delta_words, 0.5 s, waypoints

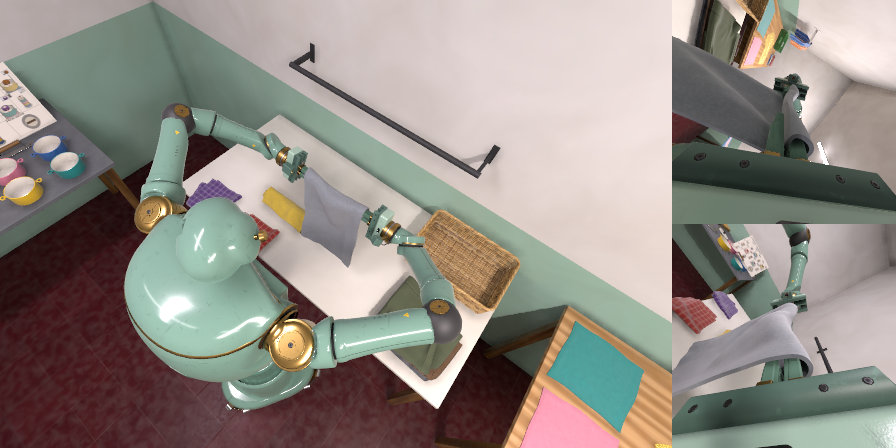R 109 857 571, -77 6 64, 13 -96 24, 3. L -14 859 673, 77 7 -64, 23 -96 17, 3. Base. Camera 1288, 5 86 51, 100 -6 0

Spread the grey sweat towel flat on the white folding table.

R right 35 down 28 away 40 tipnear 16 cw 2 tipleft 12 close 2 L right 35 down 29 away 40 tipnear 15 ccw 2 tipleft 13 close 3 B500500500
